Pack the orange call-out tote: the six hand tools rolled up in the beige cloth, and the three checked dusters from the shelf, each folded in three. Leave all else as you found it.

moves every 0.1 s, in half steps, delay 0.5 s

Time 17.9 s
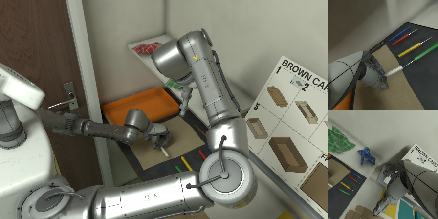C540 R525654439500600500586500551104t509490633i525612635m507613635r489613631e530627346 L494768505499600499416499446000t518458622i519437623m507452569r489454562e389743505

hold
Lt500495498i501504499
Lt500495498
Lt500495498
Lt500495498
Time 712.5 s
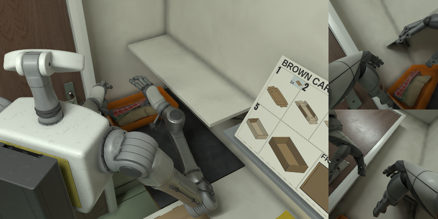C540 R469713534440541569473409531104t509490633i525612635m507613636r488613631e530747418 L437718528516580558502558419104t509510633i525388635m507388635r488387631e373758471

hold
hold
hold
hold
hold
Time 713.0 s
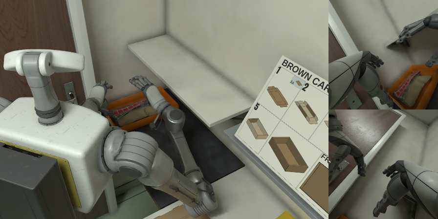C540 R469713534440541569473409531104t509490633i525612635m507613636r488613631e530747418 L437718528516580558502558419104t509510633i525388635m507388635r488387631e373758471

hold
hold
hold
hold
hold
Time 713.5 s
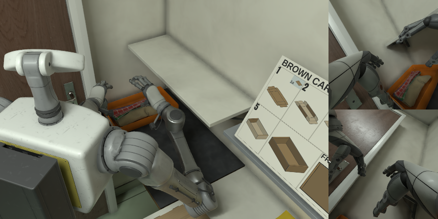C540 R469713534440541569473409531104t509490633i525612635m507613636r488613631e530747418 L437718528516580558502558419104t509510633i525388635m507388635r488387632e373758471

done
